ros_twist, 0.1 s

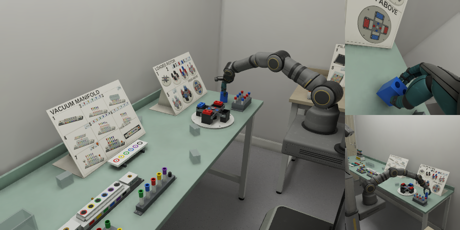R 631 -258 858, 0 0 -100, 49 -87 0, 31, tips 12 18 105, 20 61 106, 6 61 105. Base. Camera 2 1340 1523, 48 -76 -43, -85 -53 -1

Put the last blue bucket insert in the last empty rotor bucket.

twist: {linear: {x: 0.000, y: 0.000, z: 0.000}, angular: {x: 0.00, y: 0.00, z: 0.00}}
gripper: {position: 0.008}
thumb: {thumb_x: 0.005, thumb_y: -0.026, thumb_z: -0.004}
index: {index_x: -0.004, index_y: 0.020, index_z: -0.004}
middle: {middle_x: -0.005, middle_y: 0.027, middle_z: -0.004}
cmd_vel: {linear: {x: 0.000, y: 0.000}, angular: {z: 0.00}}
